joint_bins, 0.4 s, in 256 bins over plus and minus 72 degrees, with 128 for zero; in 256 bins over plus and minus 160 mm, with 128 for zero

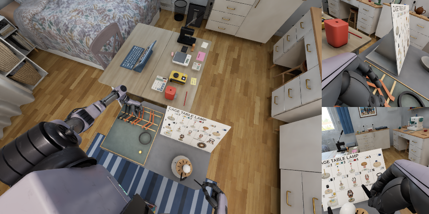R joints -48 29 136 47 -33 22, 259 -207 301, 6 69 -72, 100 -6 2, 0, tips 15 41 124, 21 55 125, 5 55 125, -12 43 56, -28 41 50. L joints -3 35 66 92 -74 -36, 303 373 133, -40 -63 -67, -91 38 18, 5, tips 15 -32 124, 22 -61 125, 5 -43 74, -11 -40 66, -27 -38 59. Torso joints 639. Base. Head 44 67. Camera 202 40 1008, 28 27 -92, 69 -72 0

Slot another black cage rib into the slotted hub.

128 128 128 128 128 128 0 128 128 128 128 128 128 128 128 128 128 128 128 128 128 128 113 130 143 116 164 97 14 128 128 128 128 128 128 128 128 128 128 128 128 128 128 128 128 128 128 128 128 128
